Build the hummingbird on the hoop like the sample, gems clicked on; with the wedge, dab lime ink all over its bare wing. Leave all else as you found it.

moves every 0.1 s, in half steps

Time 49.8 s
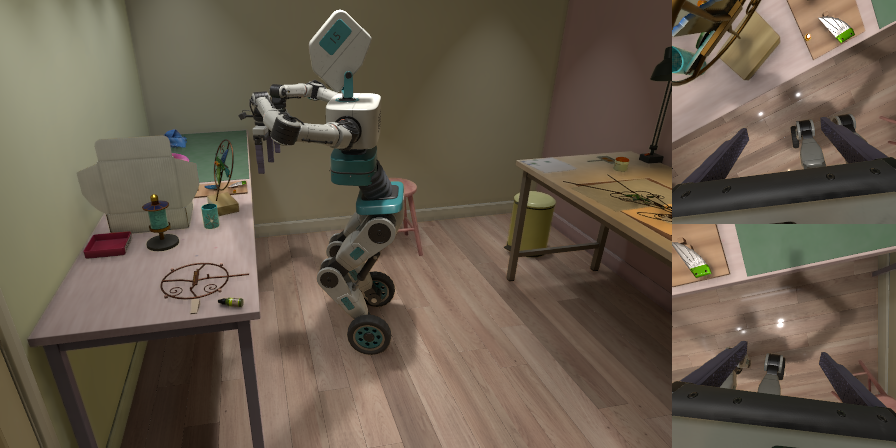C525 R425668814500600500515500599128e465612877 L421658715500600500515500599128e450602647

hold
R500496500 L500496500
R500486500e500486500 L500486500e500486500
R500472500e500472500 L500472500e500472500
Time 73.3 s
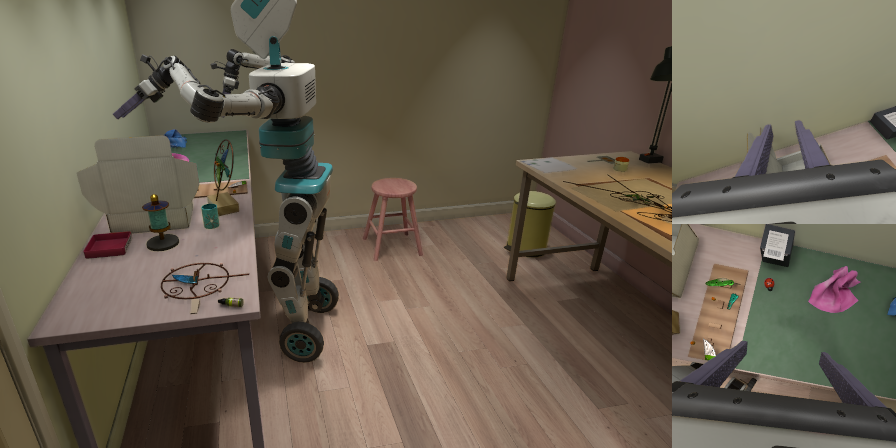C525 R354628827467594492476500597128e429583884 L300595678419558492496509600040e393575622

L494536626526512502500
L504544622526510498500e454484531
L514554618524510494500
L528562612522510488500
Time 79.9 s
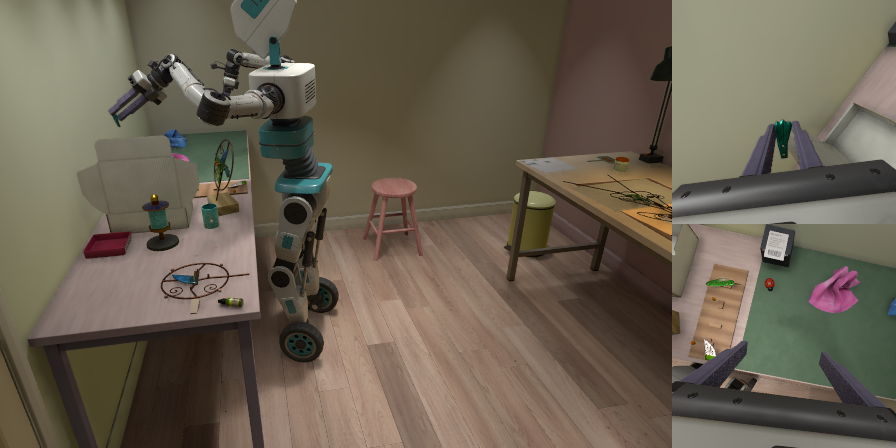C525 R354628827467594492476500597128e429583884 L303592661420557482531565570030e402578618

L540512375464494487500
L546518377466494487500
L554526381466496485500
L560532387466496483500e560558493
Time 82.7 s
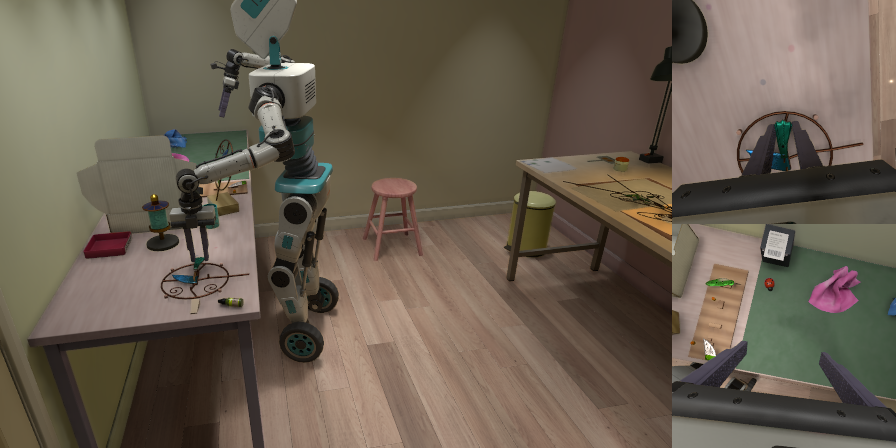C525 R354628827467594492476500597128e429583884 L382691587500600500599500513030e448606618

L500500500
hold
hold
L500506500e500508502
L500514500500498500500
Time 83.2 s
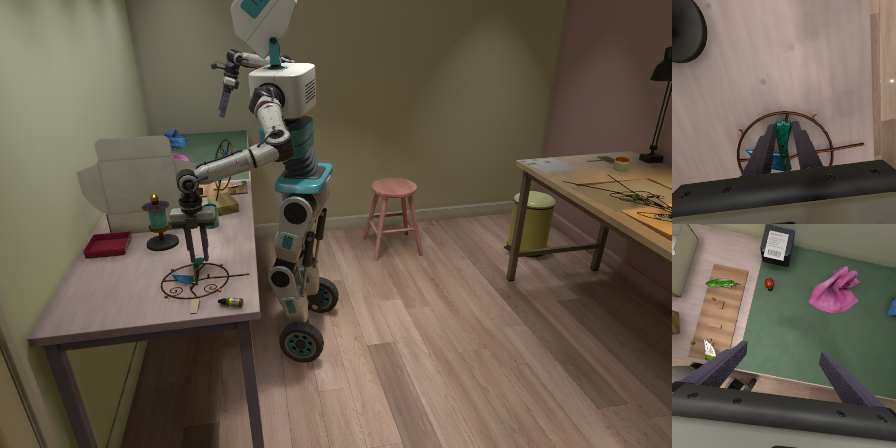C525 R354628827467594492476500597128e429583884 L382691587500600500599500513030e448607618

L502516498
L500512500
L500514500
L500516500
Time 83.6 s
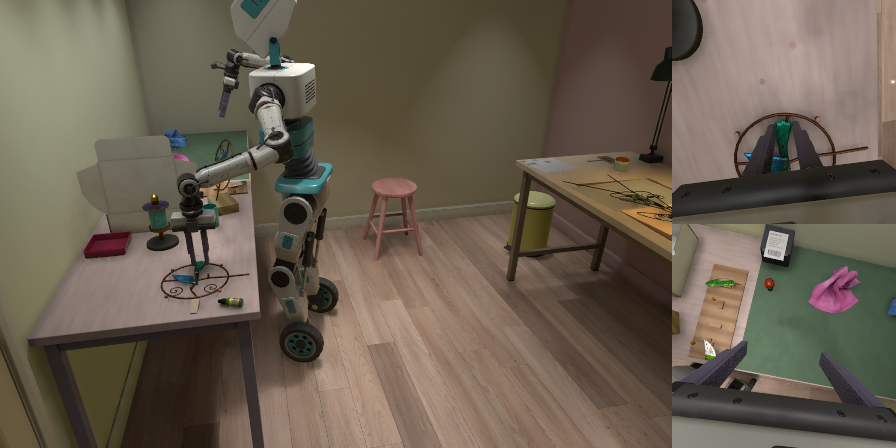C525 R354628827467594492476500597128e429583884 L382695587500600500599500513030e448608618

L500512500
hold
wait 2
L502500500500500500510
L502500500500500500508
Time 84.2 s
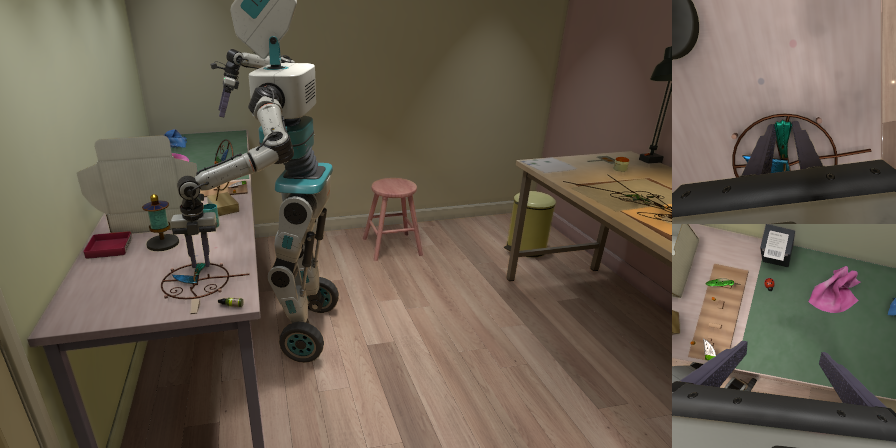C525 R354628827467594492476500597128e429583884 L382696587500600500599500513030e447608618

L500500500
hold
hold
hold
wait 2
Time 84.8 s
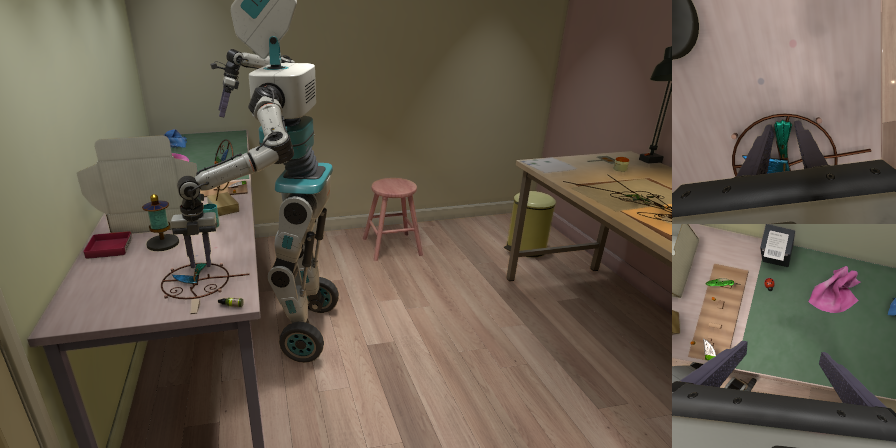C525 R354628827467594492476500597128e429583884 L382696587500600500599500514038e447608618

L500488500
L500466500
L500438500e512494502
L500408500
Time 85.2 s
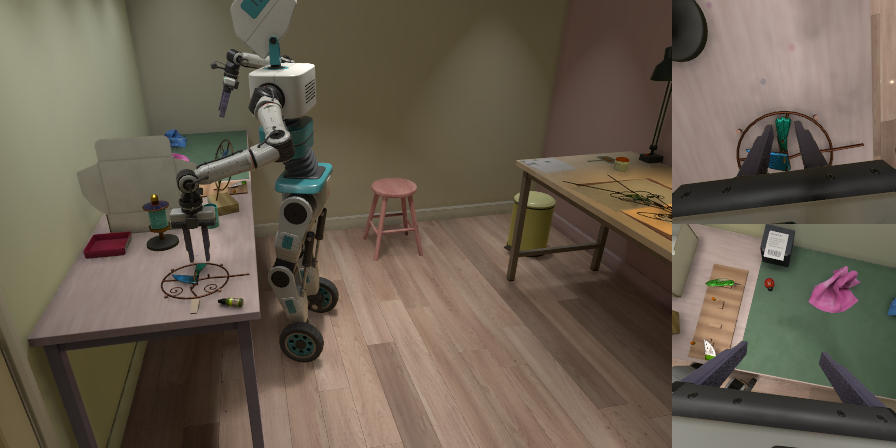C525 R354628827467594492476500597128e429583884 L382689586500600500599500513038e449607618

L500386500498500502500
L500378498494500502500e514482500
L492380506486500506500e518490504
L480386522474500512500e528494508
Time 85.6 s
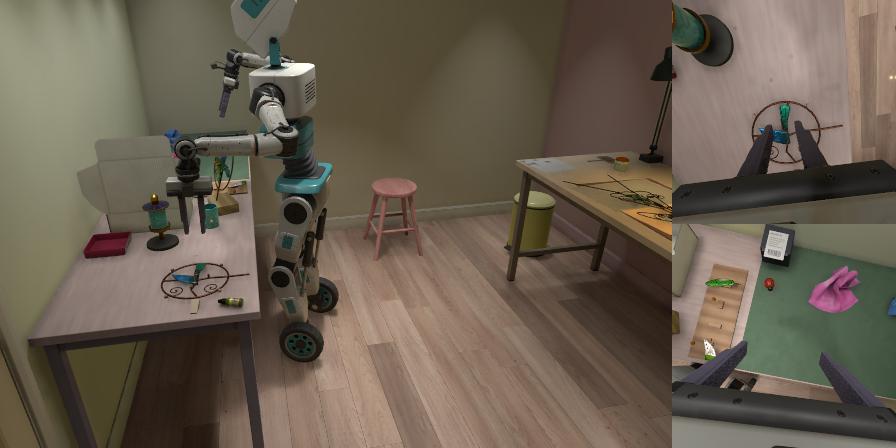C525 R354628827467594492476500597128e429583884 L381663587497600494599504513038e453603619

L467398544466498517500e530498510
L455410563466498523500e516506508
L435418565468498528507e494502498
L417422551470496532500e472498488
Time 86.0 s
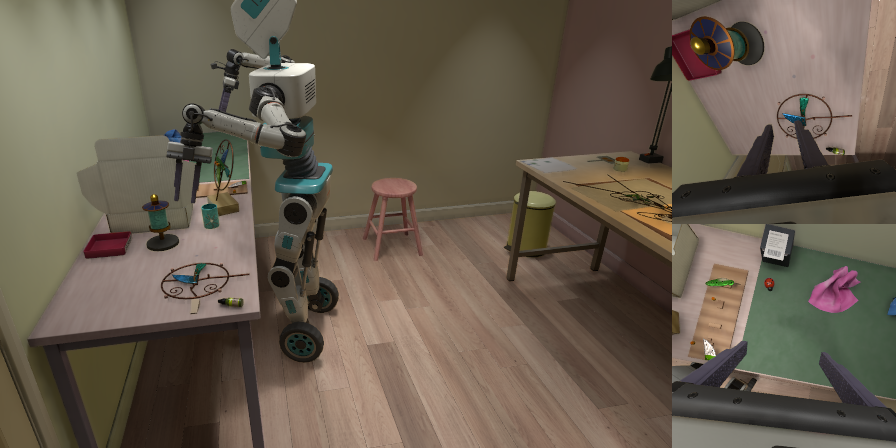C525 R354628827467594492476500597128e429583884 L372642598480593468596524511038e456603620

L401424537473498536500e454496483
L390426524477500538500e448490479
L386430522483502538500e442484479
L388432530489502538500e436484483
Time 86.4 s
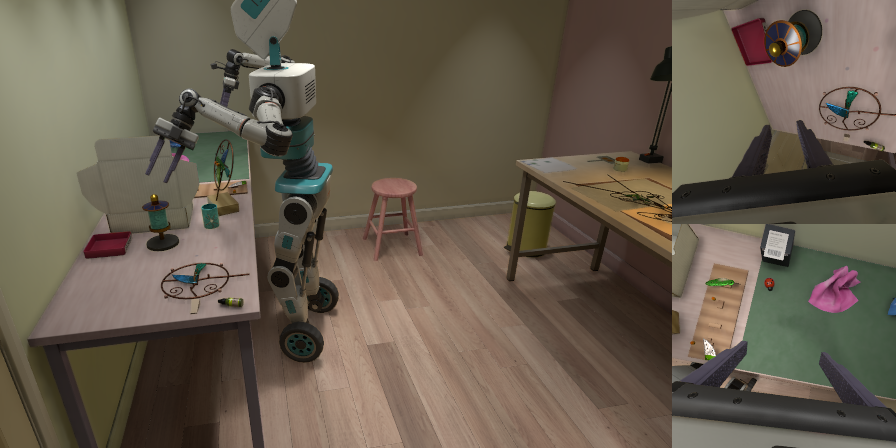C525 R354628827467594492476500597128e429583884 L349626605457577453586551505045e445601616

L391432542495504536500e436482485
L397436556499506534500e436478487
L405438567504506532500e434474491
L413440579510508528500e432472495
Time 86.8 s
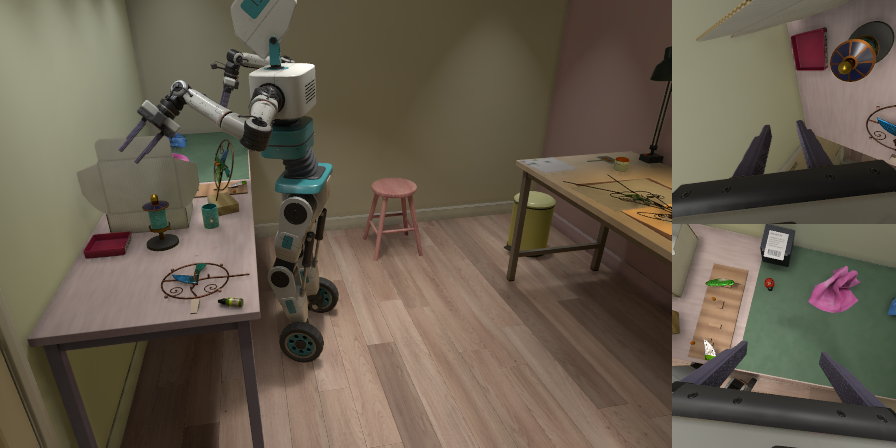C525 R354628827467594492476500597128e429583884 L326611617437563454570572503045e429596613

L423442589514508524500e428470499
L431444597518510520500
L440448603522510516500
L448454609524510512500
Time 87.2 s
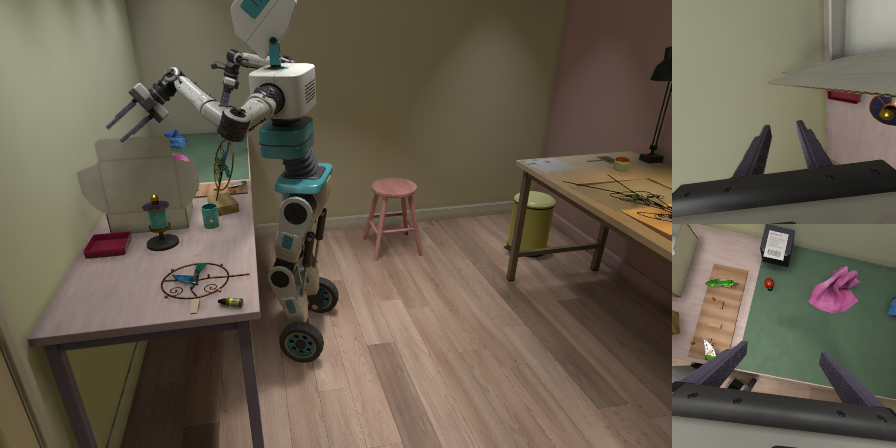C525 R354628827467594492476500597128e429583884 L311599638426558466558581509045e413588614

L454462617524510510500
L460470621526510508500
L468480626526512506500
L474490630526512506500e444464527
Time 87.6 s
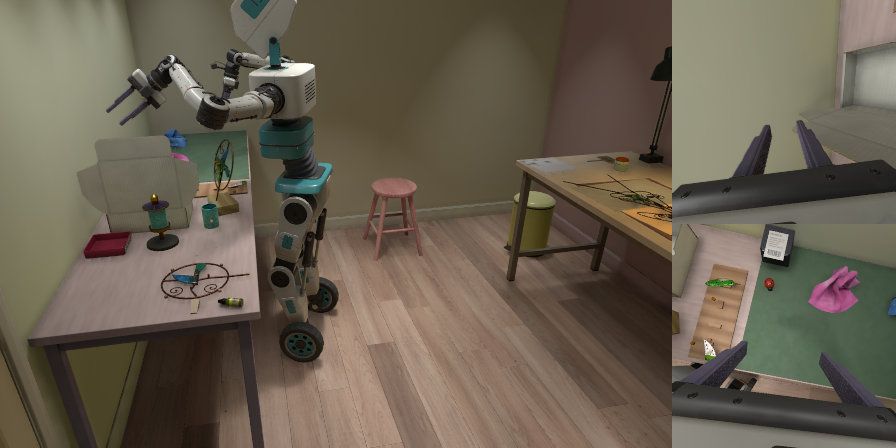C525 R354628827467594492476500597128e429583884 L302592665420558483555581520045e398580619

L482496630528510504500e448464529
L488498632530510502500e447470533
L496500632528512500500e447478535
L502500632528512500500e449476539
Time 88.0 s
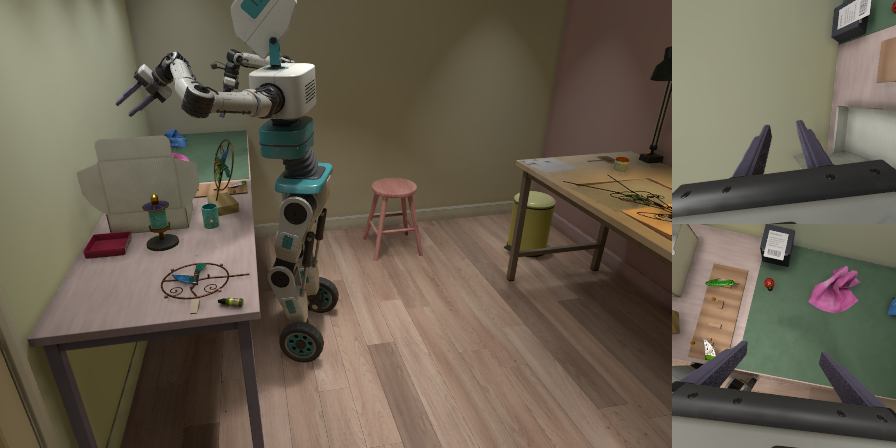C525 R354628827467594492476500597128e429583884 L300591694418558502555577533045e385572627

L510500632530510498500
L516504630530510496500
L518524620528510494500
L516554606524508494500
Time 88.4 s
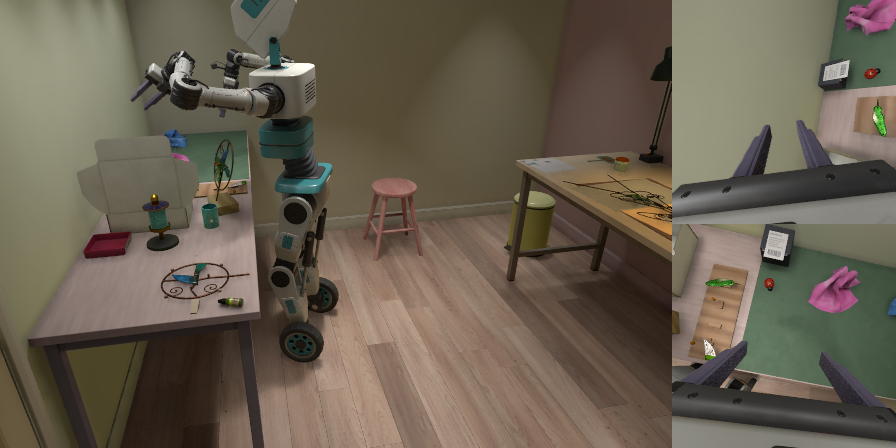C525 R354628827467594492476500597128e429583884 L303594722421558520560567545045e374569637

L517584582518504488500e464518531
L521610554510502478500e472522526
L523624534501500466500e470526530
L524632524493500452500e465520539
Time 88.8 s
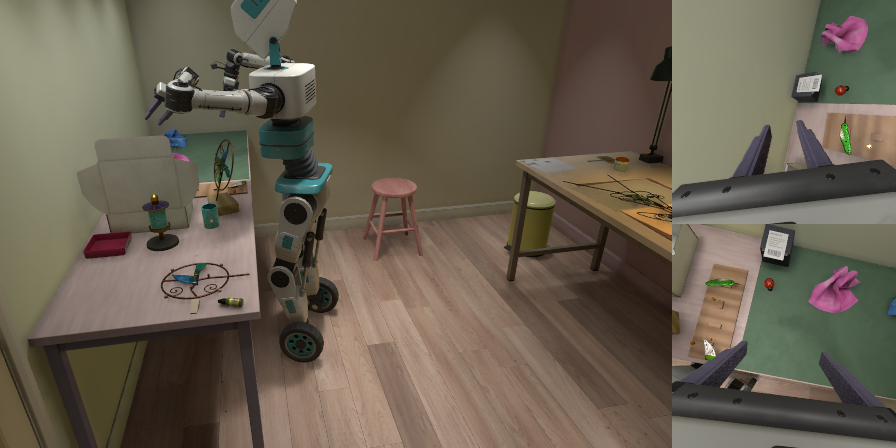C525 R354628827467594492476500597128e429583884 L307616736431568525570552549045e366574644

L518632524485498442500
L510630526481498436500
L508626528479498434500
L506620526477498440500
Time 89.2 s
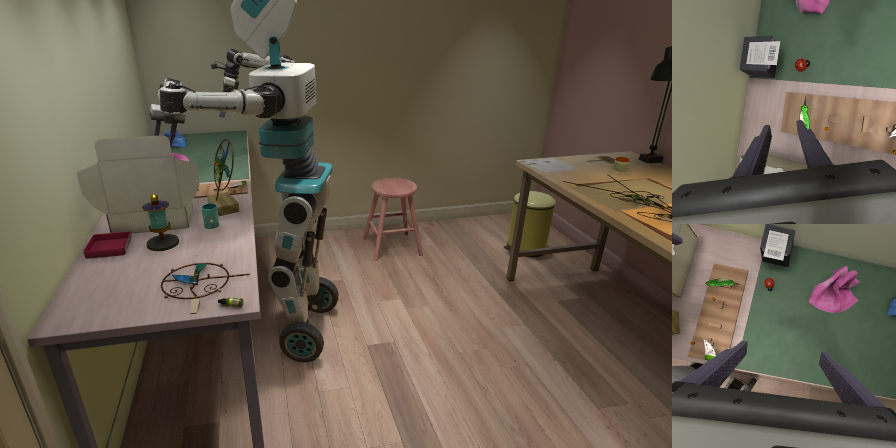C525 R354628827467594492476500597128e429583884 L310645741470595513587521545045e356579662

L504616518481498452500
L504612506485500464500e479548578
L504608498490500478500
L500604498496498492500
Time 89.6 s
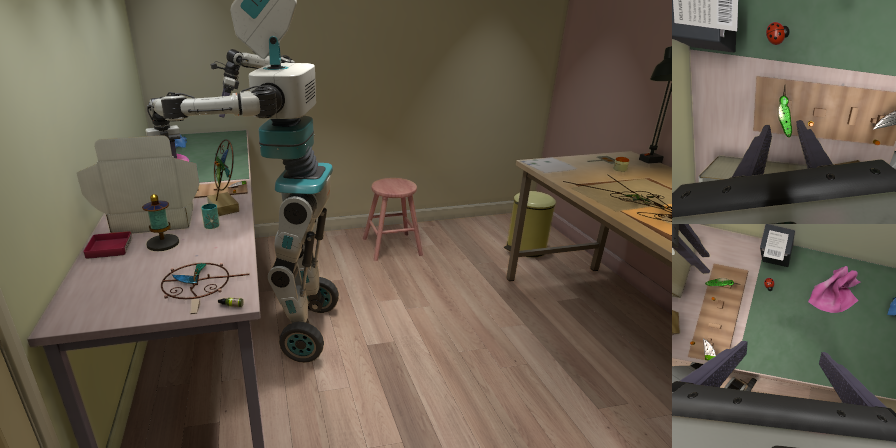C525 R354628827467594492476500597128e429583884 L312670744500600501590500544045e350590680

L500592498
L498568498500500502500
L498540500
L498516500
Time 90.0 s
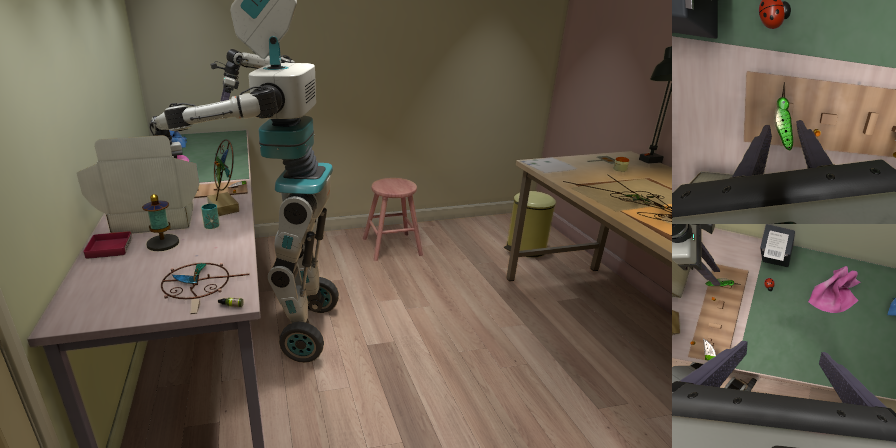C525 R354628827467594492476500597128e429583884 L312686744500600500590499544045e351599683

hold
hold
hold
L500516500
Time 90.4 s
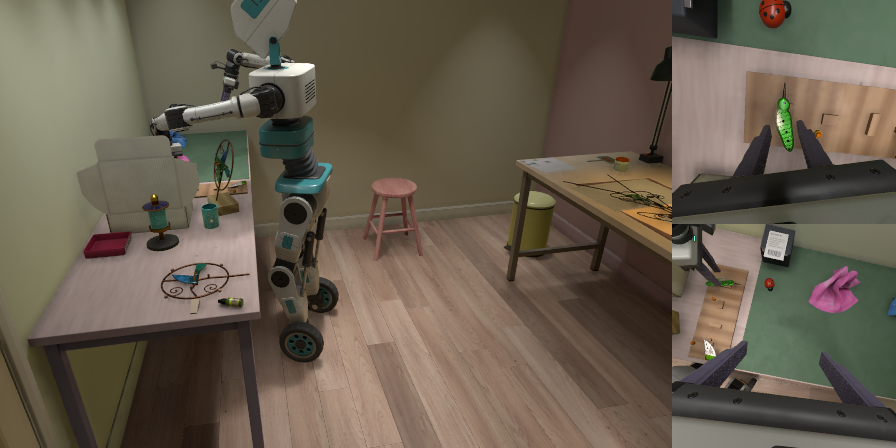C525 R354628827467594492476500597128e429583884 L311686744500600500590500544045e351599682

L500532500
L502536500e500514512
L500528500500500500496
L500516500
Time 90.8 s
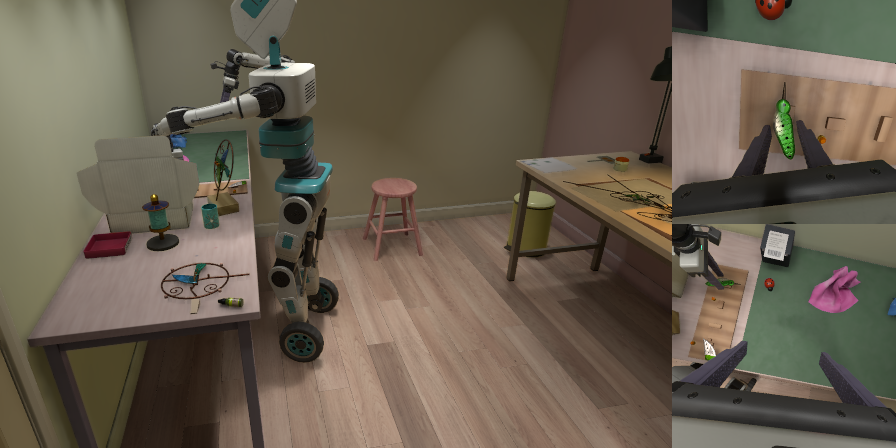C525 R354628827467594492476500597128e429583884 L312693744500600500590500544045e351602684

hold
hold
hold
L500500500500500500496
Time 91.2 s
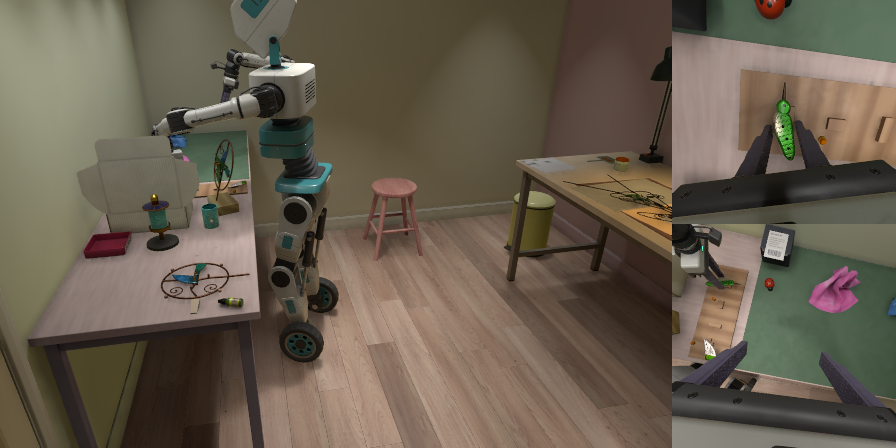C525 R354628827467594492476500597128e429583884 L311693744500600500590500544037e351602684

hold
L500500500500500500496
hold
L500500500500500500496
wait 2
L500496500
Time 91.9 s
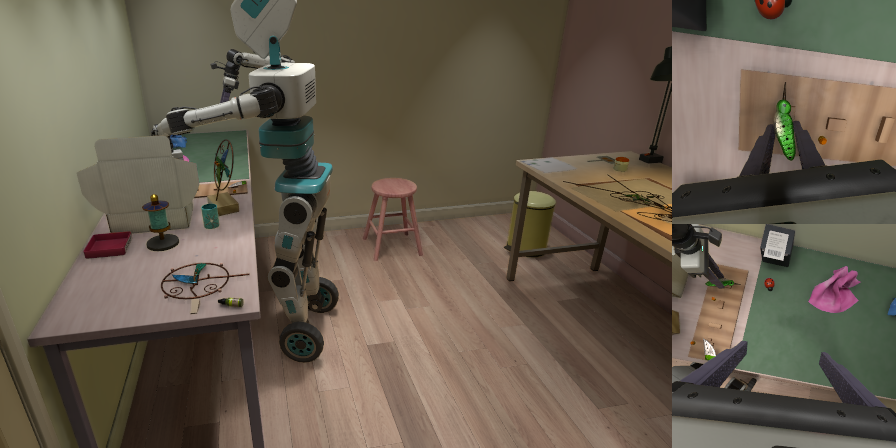C525 R354628827467594492476500597128e429583884 L311693744500600500590500544034e351602684

L500478500
L500452500
L500418500
L498392500500500502500e496440480
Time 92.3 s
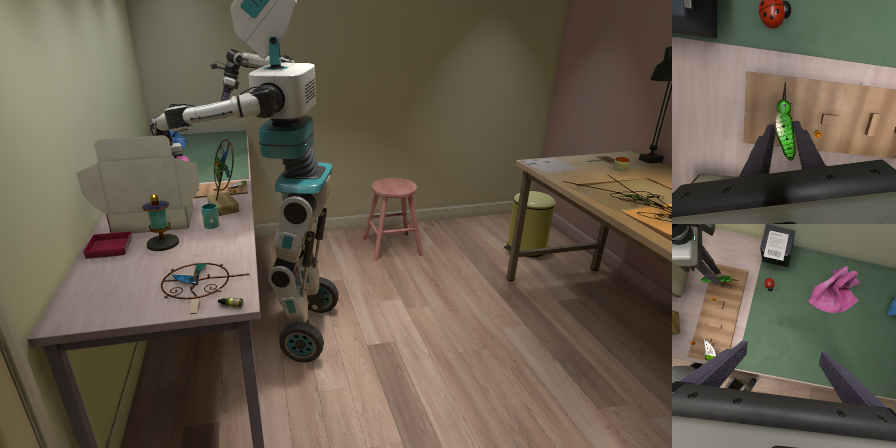C525 R354628827467594492476500597128e429583884 L311683744500600500590500544034e351598682

L498378500504500510500e498430468
L496374500510500520500
L492372496515500536500
L490372490521500548500
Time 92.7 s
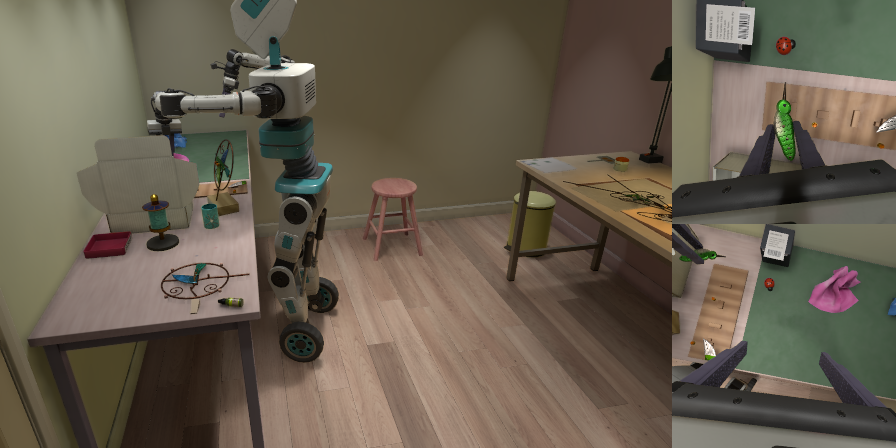C525 R354628827467594492476500597128e429583884 L310655743482598507589512545034e353583670

L492372482523498556500
L494372474525496560500e551464401
L493372466527490558500e555474411
L489376456527482550500e553486425
